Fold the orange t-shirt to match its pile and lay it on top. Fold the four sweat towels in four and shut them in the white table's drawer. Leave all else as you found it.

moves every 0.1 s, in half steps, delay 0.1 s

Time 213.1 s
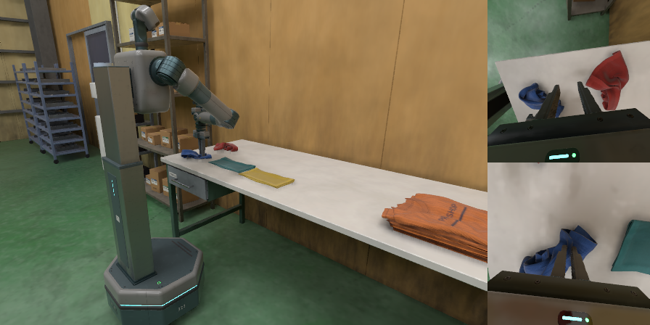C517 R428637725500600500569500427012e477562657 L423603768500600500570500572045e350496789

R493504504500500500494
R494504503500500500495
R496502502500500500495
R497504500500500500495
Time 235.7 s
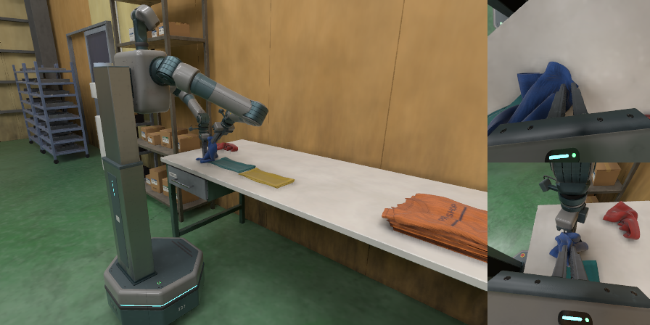C517 R450606698451571551580512559009e511546584 L432640722500600500465500594011e384526774

L493504507500500500495
L495504509500500500495
L493502507
hold
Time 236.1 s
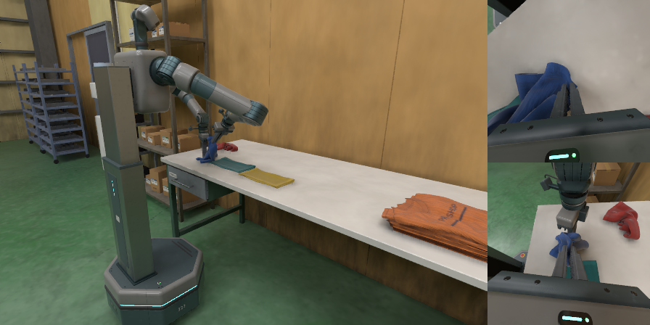C517 R450606698451571551580512559009e511546584 L432640722500600500465500594007e383526774

hold
L497504500
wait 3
R497494500 L497498500
R497492500 L496490502
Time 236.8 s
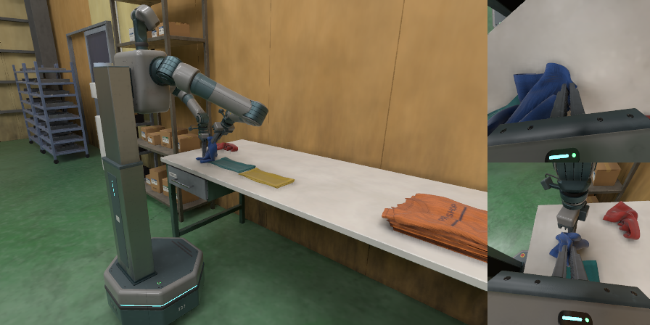C517 R450606698451571551580512559009e511546584 L432640723500600500465500594007e383526775

L493480504
R497494500 L489468509
R496492499 L482456516499502499500
R493488502 L474446525497504497500
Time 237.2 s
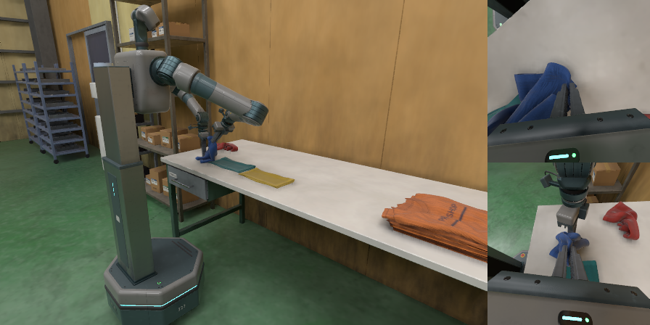C517 R450605698451571551580512559009e511546584 L431637724500600500465500594007e382524776

R492484506 L468444533496508496500
R489484509501500501500 L466446536494512495500
R486484512 L464450538494516492500e435450535
R485484513 L464452538493516490500
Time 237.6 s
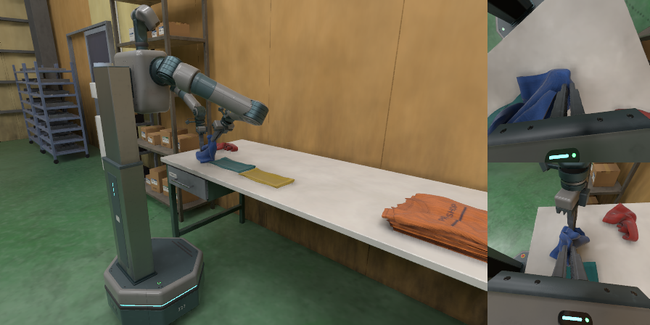C517 R450603699451571551580512559009e512545585 L427628729502600498469503595007e373517781

R483484515 L463450539493518490500
R485484516 L463450539491518492500
R484484517501500501500 L464448538494518492500
R484482517 L467446538496516493500
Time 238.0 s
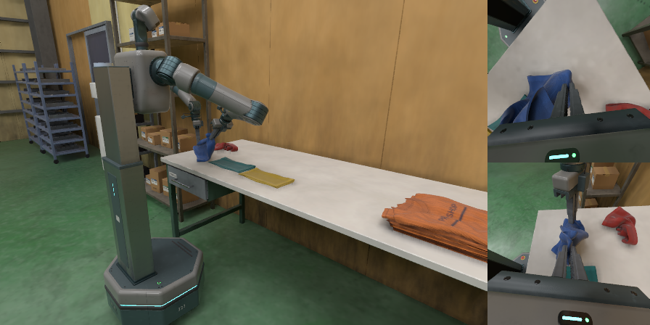C517 R447601702451570552580512559009e512546589 L420619737508599492480509598006e356507788

R482482519501500501500 L468444533497514494500
R482482519 L473442532496512496500
R479482522501500501500 L473440532496512496500
R478480523 L474438530497512494500e441454505
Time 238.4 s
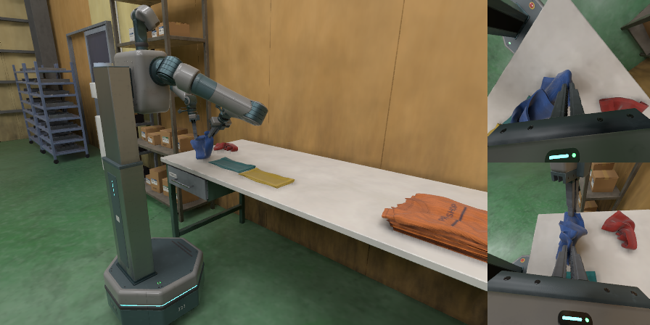C517 R445598705451569553580512559009e512547591 L416611742511599489488512599006e347502790

R478480526501500501500 L473436529498512496500
R477480528 L474436528498512496500
R478480529501500501500 L477436528500510497500
R475480529e498500542 L478434526500510497490
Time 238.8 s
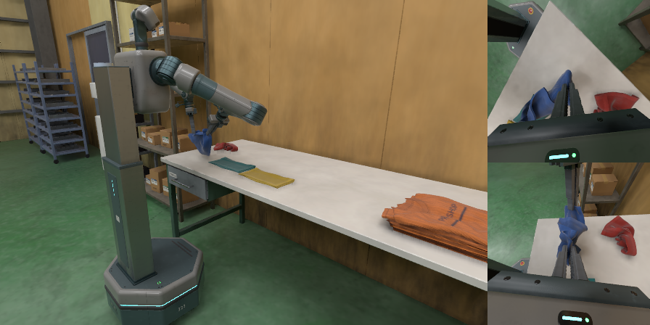C517 R441595710450568553580512559009e511548597 L411600747513598487495514599006e336494790

R475480532501500501500e497500544 L478434523500510497500
R474480533e497500547 L479434522499510499500
R477482530501498501500 L482440519499508499500
R480484525 L486450515499506499500
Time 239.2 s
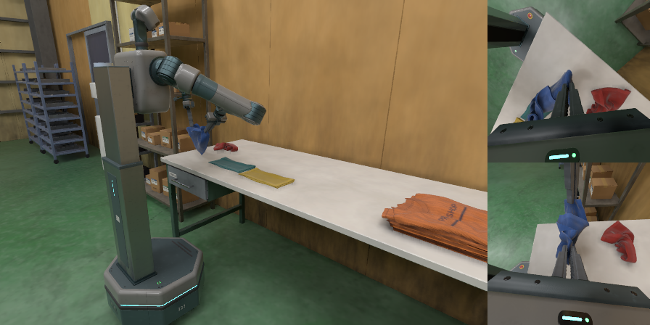C517 R437592715450568554580513559009e511548604 L408589752514598486501514599005e326488790

R488490513500500503500 L492468509
hold
hold
hold
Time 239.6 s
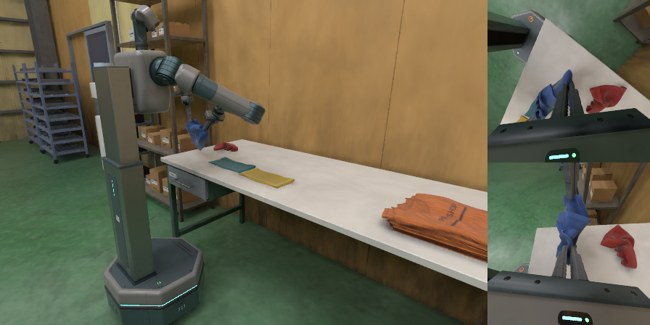C517 R435590719449567554580513559009e510549608 L406583754515598485504515599005e321486789

hold
hold
L500498494
R500500494
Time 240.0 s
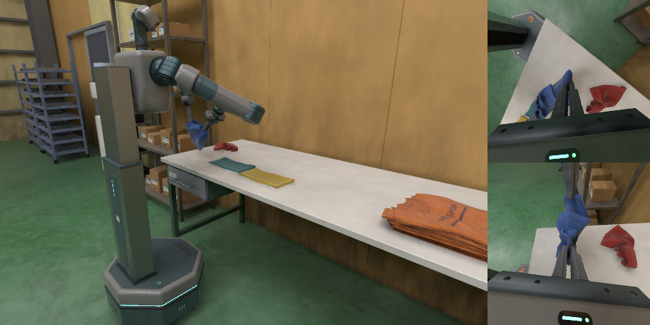C517 R435591719449567554580513559009e510549608 L406583754514598485503515599005e321486789

hold
hold
L500498497
hold
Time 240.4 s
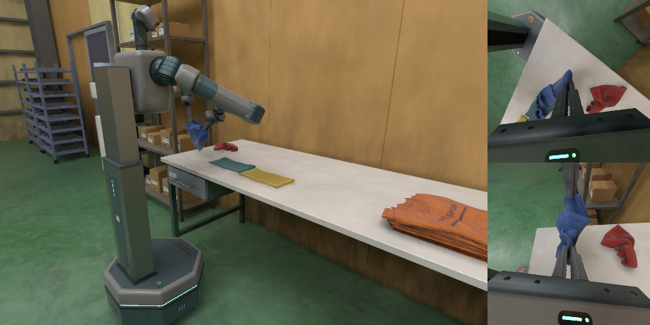C517 R435591719449567554580513559009e510549608 L406583754514598485503515599005e322486789

hold
hold
hold
hold
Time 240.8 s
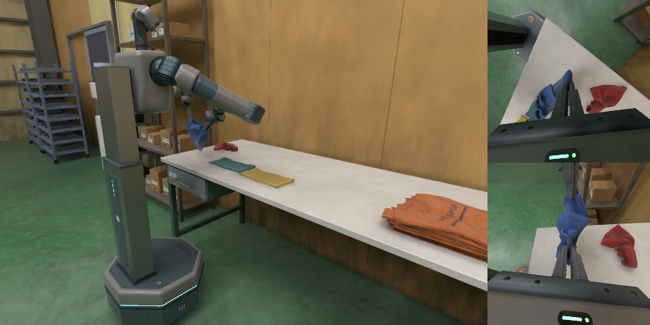C517 R435591719449567554580513559009e510549608 L406583754514598485503515599005e322486789

hold
hold
hold
hold
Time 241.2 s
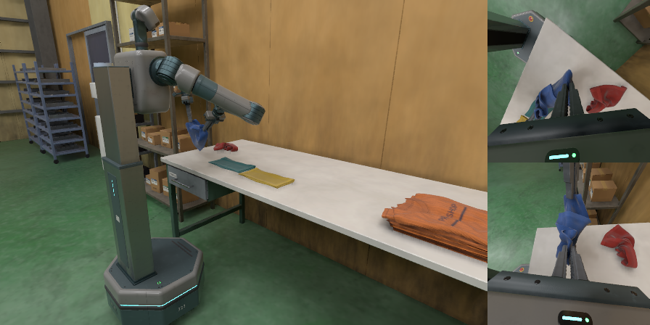C517 R435591719449567554580513559009e510549608 L406583754514598485503515599005e322486789

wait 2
R500498497501500499540
R500498497501500499540
R500498497500500500538
hold
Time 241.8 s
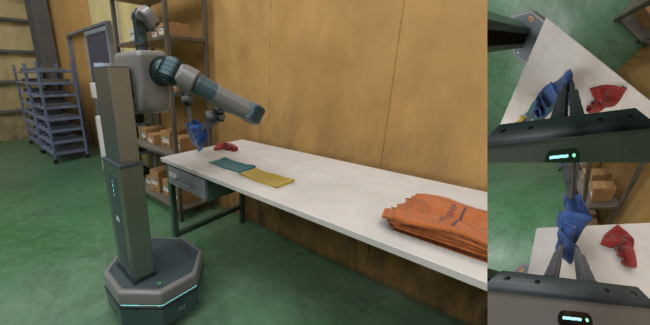C517 R435591719450567554580513559042e510549607 L406583754514598485503515599005e322486789

hold
hold
hold
hold
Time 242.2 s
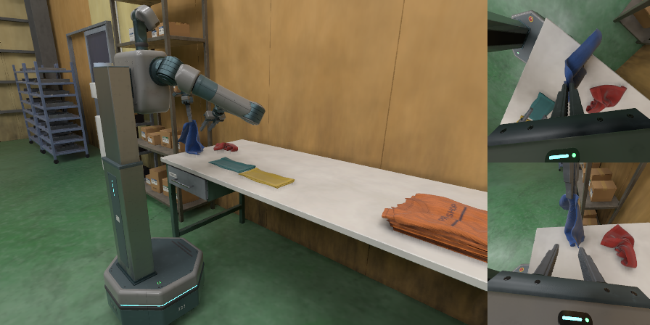C517 R435591719449567554580513559050e510549608 L406583754514598485503515599005e322486789

hold
R511492486504498501503 L501482496
R523486472506498503507 L504466496
R538478459509498505500 L507446493503502500500e503470497
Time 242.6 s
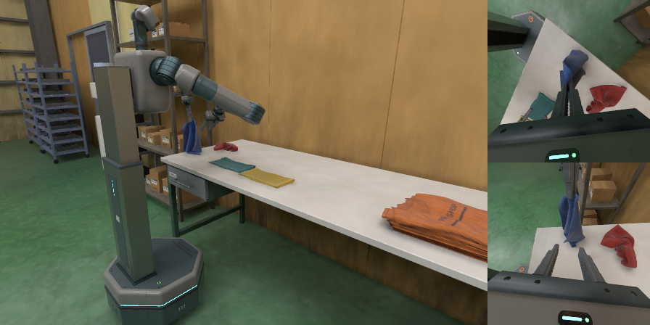C517 R435591718449567554580513559053e510549607 L406583754514598485503515599005e322485789

R547476450510498507500 L511436491e510464495
R551476449513498507500 L514428488e514460494
R551480452514496508504 L517426488e514460494
R548486458514496508500 L521424487
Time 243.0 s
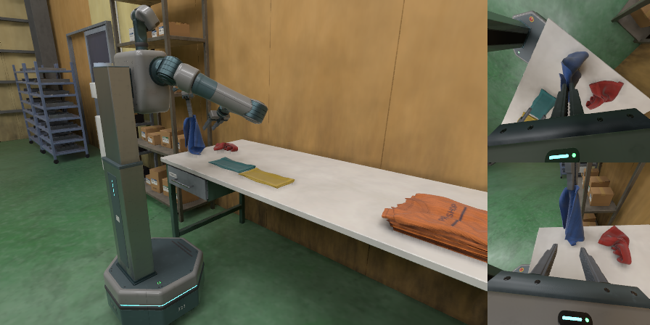C517 R442587711446562557579512561057e512545594 L408573753514598486504514599005e322480788

R544492465514496508500 L522426485
R540498469514496505500 L525426482
R540500472513496504500 L529428478
R539500476513496504500 L532430475
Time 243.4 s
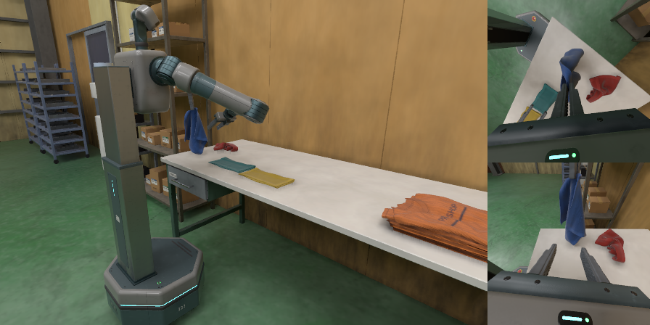C517 R450585705442555561577510563061e512543582 L412560751514598486504514599005e324473787

R538502480513498504503 L536434473e544458489
R533504485513498504500 L539436471e546460489
R531504488511498502500 L542438470e548458487
R529504492511496502500 L543440466e551462487
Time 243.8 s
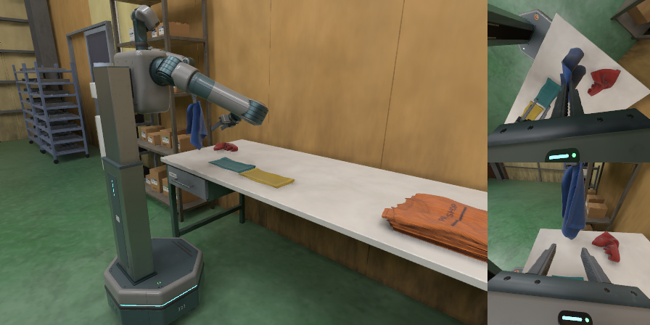C517 R457586701440549564575507565064e510544575 L418549747514598486504514599005e331466785

R527506495511496502500 L543444466e552462486
R521508501 L539452471e548470487
R514508502507498501500 L532462475e539476487
L519476482
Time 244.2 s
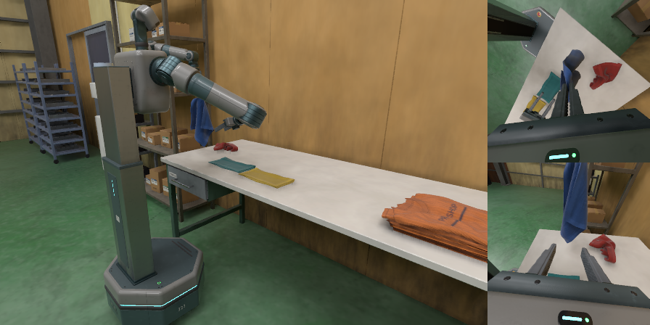C517 R462587700438543565574504567064e508547572 L426540741514598486504514599005e339460783

L508488491
hold
hold
hold
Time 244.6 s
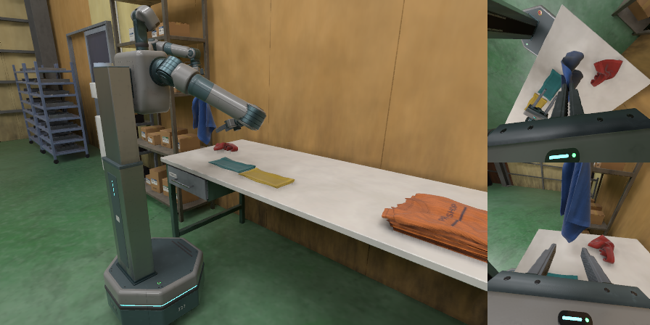C517 R463588701438542566573503568064e508548572 L429537739514598486504514599005e342457782

hold
hold
hold
R499498501 L496500499
